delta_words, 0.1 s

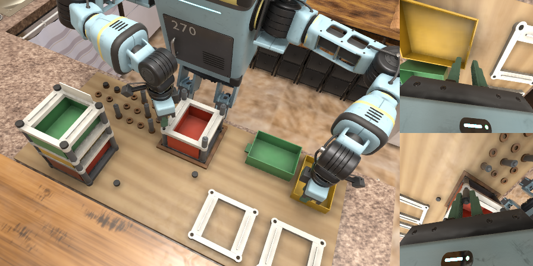R -76 684 502, 0 100 0, -34 0 94, 17. L 346 770 313, 0 100 1, -46 1 -89, 24. Base. Camera 845, 4 83 56, 100 -5 0

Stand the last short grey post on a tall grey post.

R down 4 close 17 L right 0 B500500500
